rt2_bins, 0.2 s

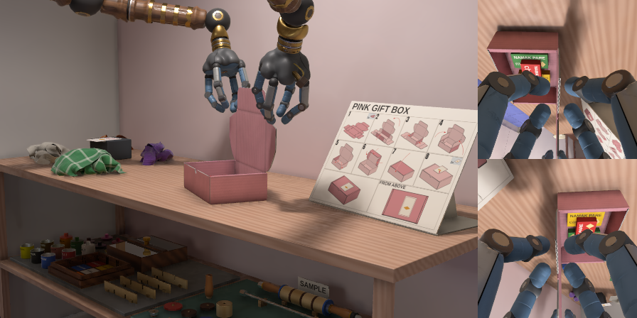R 773 -336 238, 11 39 -91, -50 81 29, 32, tips 0 -26 179, 25 0 179, 0 26 178, -26 0 178. L 853 9 239, -10 -39 -91, 82 48 -30, 32, tips 0 26 179, 25 0 178, 0 -26 179, -25 0 179. Base. Camera -233 -1665 373, 55 82 -15, 83 -56 0

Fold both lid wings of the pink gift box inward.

0 131 133 115 128 128 128 217 128 129 128 126 128 128 128 126 128 130 128 128 128 123 114 128 128 128 217 128 126 128 126 128 128 128 130 128 131 128 128 128 128 128
